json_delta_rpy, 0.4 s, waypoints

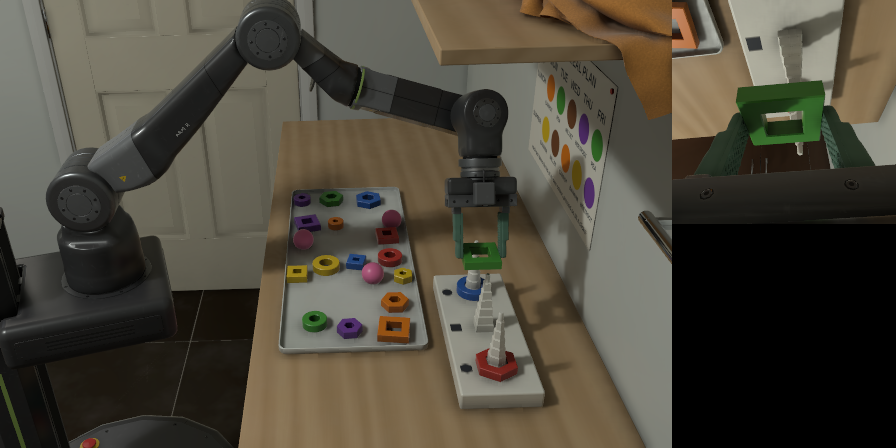R 669 -330 978, -14 -42 -90, 95 -31 0, 59. Base. Camera 154 -1232 1619, 25 83 -50, 95 -30 -3

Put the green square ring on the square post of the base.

{"arm": {"position": {"x": 6.8, "y": -21.2, "z": -1.1}, "rotation": {"roll": -0.1, "pitch": -0.3, "yaw": 1.2}, "grip": 0.42}}
